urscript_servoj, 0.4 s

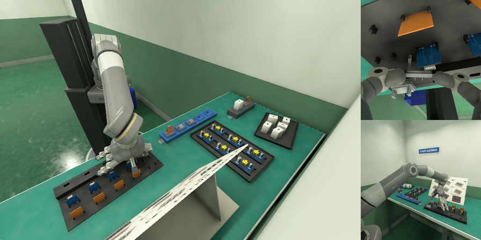R joints 58 55 -12 57 -30 114 52, 324 -546 35, -19 36 -91, -92 -38 4, 41, tips 0 -34 158, 30 118 163, 0 30 160, -30 117 164. Torso joints 618. Base. Camera 530 -987 564, 0 80 -61, 100 0 0
servoj([1.0171, 0.9649, -0.2050, 0.9895, -0.5203, 1.9843, 0.9104])
rq_move(187)
set_thumb([0.000, -0.034, 0.158])
set_index([0.030, 0.118, 0.163])
set_middle([0.000, 0.030, 0.160])
set_ring([-0.030, 0.117, 0.164])
set_torso([0.618])
set_base([0.000, 0.000, 0.0000])

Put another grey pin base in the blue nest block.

servoj([1.0171, 0.9656, -0.2050, 0.9887, -0.5203, 1.9839, 0.9104])
rq_move(224)
set_thumb([0.000, -0.031, 0.157])
set_index([0.030, 0.125, 0.156])
set_middle([0.000, 0.026, 0.159])
set_ring([-0.030, 0.124, 0.157])
